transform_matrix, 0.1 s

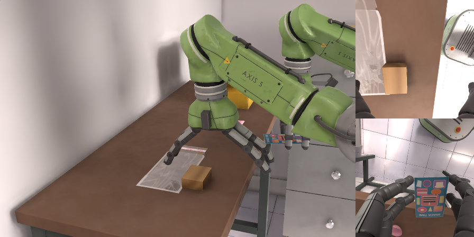R 497 -47 810, 0 0 -100, -56 83 0, 58, tips 18 -8 147, 18 66 147, -18 66 147, -18 -8 147. L 538 206 812, -5 -8 -100, -94 -32 7, 126, tips 18 101 127, 18 -100 130, -18 -100 130, -18 100 130. Base. Camera 138 773 1175, 62 -70 -35, -76 -65 -3
right matrix: -0.830 -0.558 -0.004 0.497 -0.558 0.830 0.000 -0.047 0.003 0.002 -1.000 0.810; gripper: 0.058; thumb: 0.018 -0.008 0.147; index: 0.018 0.066 0.147; middle: -0.018 0.066 0.147; ring: -0.018 -0.008 0.147
left matrix: 0.329 -0.943 -0.045 0.538 -0.943 -0.324 -0.079 0.206 0.060 0.069 -0.996 0.812; gripper: 0.126; thumb: 0.018 0.101 0.127; index: 0.018 -0.100 0.130; middle: -0.018 -0.100 0.130; ring: -0.018 0.100 0.130
base: 0.000 0.000 0.000

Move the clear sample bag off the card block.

right matrix: -0.830 -0.557 -0.004 0.497 -0.557 0.830 0.000 -0.047 0.004 0.003 -1.000 0.810
left matrix: 0.327 -0.940 -0.094 0.535 -0.945 -0.325 -0.039 0.212 0.006 0.101 -0.995 0.794; thumb: 0.018 0.102 0.126; index: 0.018 -0.102 0.128; middle: -0.018 -0.102 0.128; ring: -0.018 0.102 0.128
